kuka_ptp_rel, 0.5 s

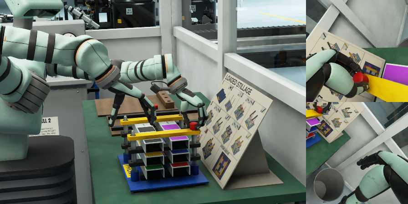R joints 63 146 -59 129 134 -47 17, 333 -446 280, -1 0 -100, 100 0 -1, 81, tips 13 -10 103, 18 89 104, 3 90 105. L joints 91 2 -51 59 71 -86 62, 552 -195 174, 1 -3 -100, -83 55 -2, 16, tips 14 -24 104, 18 -52 105, 3 -53 105. Torso joints 226. Base. Camera 197 -1641 648, 15 95 -26, 99 -17 -3

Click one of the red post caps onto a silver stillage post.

R: PTP_REL {A1 0.43, A2 0.61, A3 -0.23, A4 0.45, A5 0.25, A6 0.00, A7 -0.22}
L: PTP_REL {A1 0.96, A2 0.43, A3 0.76, A4 1.00, A5 1.12, A6 -1.84, A7 0.97}
L: GRIP(18.3)
L: SET_thumb({thumb_x -1.8, thumb_y 27.8, thumb_z 10.7})
L: SET_index({index_x 1.2, index_y -18.2, index_z 6.8})
L: SET_middle({middle_x -1.0, middle_y -11.4, middle_z 3.6})
